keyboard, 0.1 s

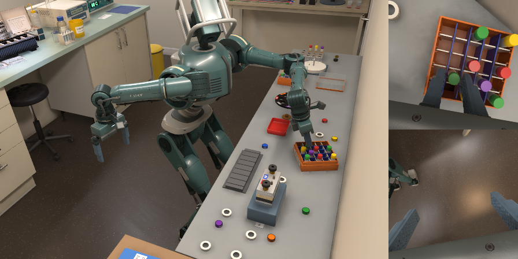R -315 723 995, 0 100 0, -60 0 -80, 110. L 413 841 1159, 32 95 0, -1 0 -100, 26. Base. Camera 915, -3 55 84, 100 5 0

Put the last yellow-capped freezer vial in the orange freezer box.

L> d4 r10 w9
